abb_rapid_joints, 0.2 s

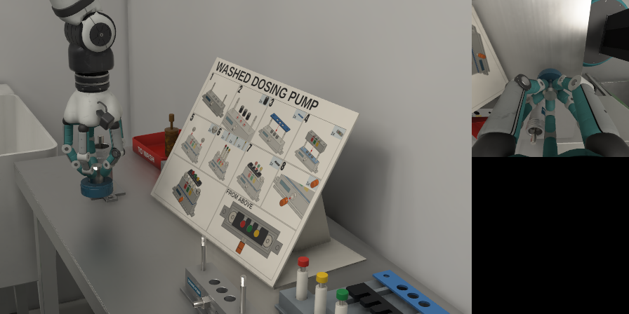R joints -11 22 131 -1 27 -111, 438 72 95, 0 -1 -100, -54 84 0, 21, tips 0 -19 146, 18 -6 146, 11 15 147, -11 14 146, -18 -6 146. Torso joints 759. Camera 64 -1236 621, 42 84 -35, 90 -44 2
MoveAbsJ [-10.8,21.8,131.4,-0.5,27.0,-111.2], vmax, fine, tool0;
g_MoveTo 21.3;
Set_thumb [0.0,-19.4,145.8];
Set_index [18.3,-6.1,145.9];
Set_middle [11.4,14.5,146.9];
Set_ring [-10.8,14.5,146.4];
Set_little [-17.6,-6.1,146.4];
Set_torso [759.4];

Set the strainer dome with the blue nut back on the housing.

MoveAbsJ [-11.3,18.0,131.2,-0.6,31.0,-119.2], vmax, fine, tool0;
g_MoveTo 6.4;
Set_thumb [0.0,-10.8,141.1];
Set_index [5.1,-1.9,138.3];
Set_middle [1.4,1.5,138.5];
Set_ring [-1.8,2.0,138.1];
Set_little [-1.8,0.0,137.5];
